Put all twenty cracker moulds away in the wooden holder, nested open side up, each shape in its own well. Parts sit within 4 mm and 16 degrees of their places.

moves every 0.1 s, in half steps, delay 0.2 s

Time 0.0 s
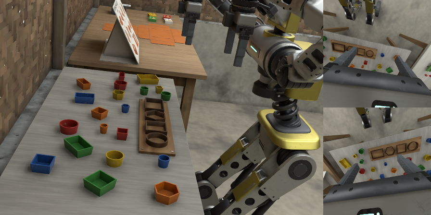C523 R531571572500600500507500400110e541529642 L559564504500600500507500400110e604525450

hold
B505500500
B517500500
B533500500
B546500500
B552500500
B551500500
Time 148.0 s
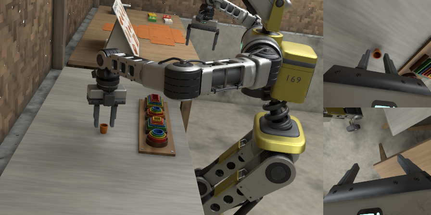C523 R556601672500600500402500520110e621571693 L474635517500600500594500533038e524571466

hold
hold
hold
L500496500
L500480500
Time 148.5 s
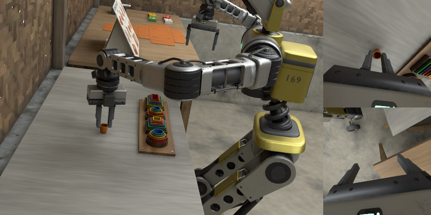C523 R556601672500600500402500520110e621571693 L474635517500600500594500533025e524571466

L504460499
L524440496
L547432491
L574450485
L594474482
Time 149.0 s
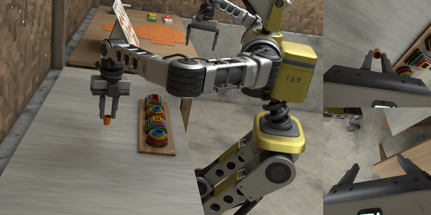C523 R556601672500600500402500520110e621571693 L479623516500600500594500533025e527567462

L602490480
L605498480
L598502481
L588506482
L567508489
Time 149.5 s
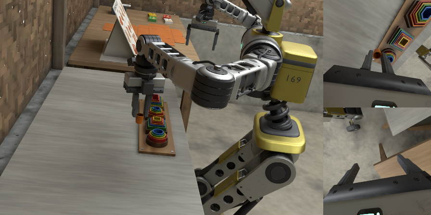C523 R556601672500600500402500520110e621571693 L503619511499600500594501533025e540567451

L543508493
L521506496
hold
hold
hold
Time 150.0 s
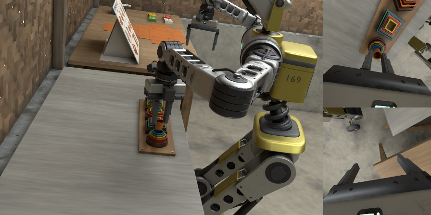C523 R556601672500600500402500520110e621571693 L517621508500600500594500533025e550568444

L500512500
L499524499
L497530500
L499530501
L500524500
L500514500
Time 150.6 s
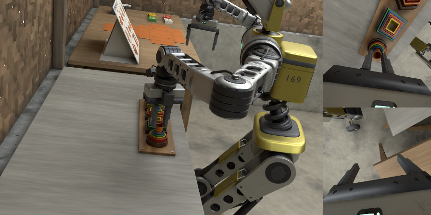C523 R556601672500600500402500520110e621571693 L516626508500600500594500533025e550569445

hold
L500500500500500500510
L500500500500500500505
hold
hold
hold
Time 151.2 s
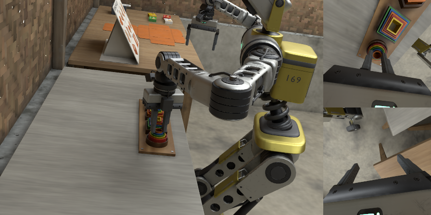C523 R556601672500600500402500520110e621571693 L516629508500600500594500533025e550570445

hold
L500496500
L500482500e499490499
L500464500e501486499
L501440499e504484502
L502420496
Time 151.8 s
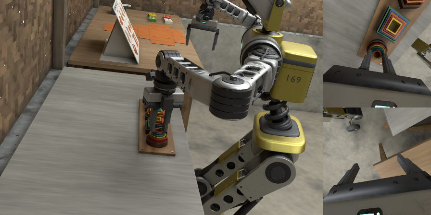C523 R556601672500600500402500520110e621571693 L516626508500600500594500533030e550568445

L503410489
L508412479500500500540
L514436462500500500540
L520466448500500500540
L518486452499500499540
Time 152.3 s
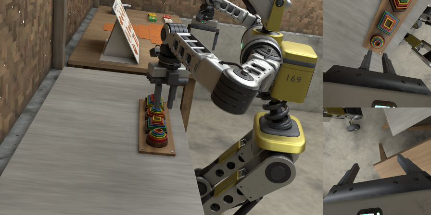C523 R556601672500600500402500520110e621571693 L518604505499600500594501533056e554565443

L512498466
L505500482
hold
hold
hold
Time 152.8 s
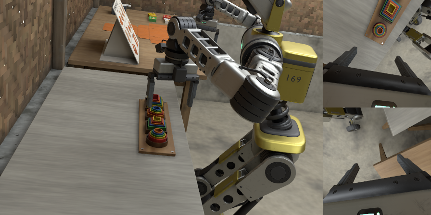C523 R556601672500600500402500520110e621571693 L521601495500600500594500533110e562566440

hold
hold
hold
hold
hold
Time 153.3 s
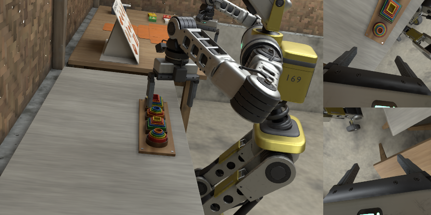C523 R556601672500600500402500520110e621571693 L521601495500600500594500533110e562566440

hold
hold
hold
hold
hold
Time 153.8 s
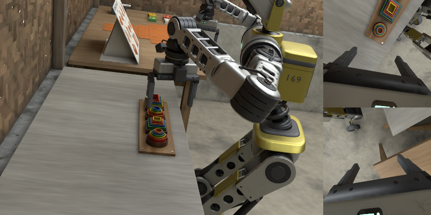C523 R556601672500600500402500520110e621571693 L521601495500600500594500533110e562566440

done
